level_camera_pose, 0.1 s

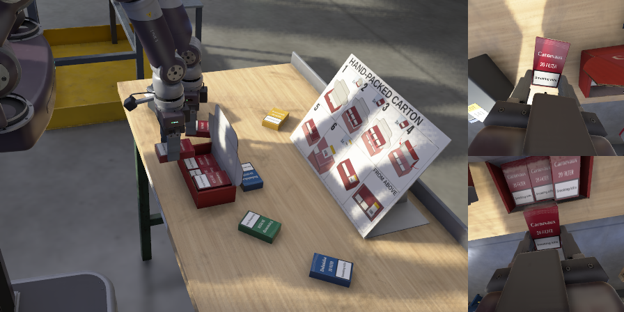R -104 739 980, 1 100 0, 35 0 -94, 54. L -64 797 1178, 5 100 0, 3 0 -100, 54. Base. Camera 858, 4 61 79, 100 -7 0
R474685495501600500535500406054 L484699544505600500503500400054 B500500500

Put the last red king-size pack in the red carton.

R483689505501600500535500406052 L482695553504600500503500400052
